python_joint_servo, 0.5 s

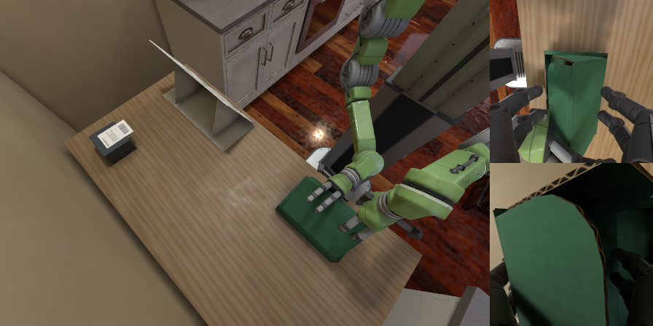R joints -46 -24 25 79 -74 -64 -60, 512 -44 957, 98 -15 -9, -7 8 -99, 108, tips 18 -62 146, 18 62 147, -18 62 146, -18 -62 146. L joints -20 -20 82 50 58 -145 -103, 461 61 1008, 0 0 -100, 100 0 0, 76, tips 19 46 147, 18 -46 146, -18 -46 147, -18 46 147. Torso joints 803. Base. Camera 766 -95 1625, -31 -27 -91, -70 72 2
right.servo_j([-0.806, -0.418, 0.442, 1.371, -1.287, -1.117, -1.041])
right.gripper.move(0.108)
right.move_thumb(0.018, -0.062, 0.146)
right.move_index(0.018, 0.062, 0.147)
right.move_middle(-0.018, 0.062, 0.146)
right.move_ring(-0.018, -0.062, 0.146)
left.servo_j([-0.343, -0.357, 1.424, 0.876, 1.006, -2.523, -1.795])
left.gripper.move(0.076)
left.move_thumb(0.019, 0.046, 0.147)
left.move_index(0.018, -0.046, 0.146)
left.move_middle(-0.018, -0.046, 0.147)
left.move_ring(-0.018, 0.046, 0.147)
torso.move(0.803)
base.move(0.000, 0.000, 0.000)

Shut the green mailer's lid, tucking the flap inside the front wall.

right.servo_j([-0.806, -0.412, 0.439, 1.366, -1.290, -1.122, -1.035])
right.move_index(0.018, 0.062, 0.146)
left.servo_j([-0.344, -0.354, 1.378, 0.903, 0.974, -2.485, -1.830])
left.gripper.move(0.072)
left.move_thumb(0.019, 0.043, 0.145)
left.move_index(0.018, -0.042, 0.143)
left.move_middle(-0.018, -0.043, 0.144)
left.move_ring(-0.018, 0.044, 0.145)
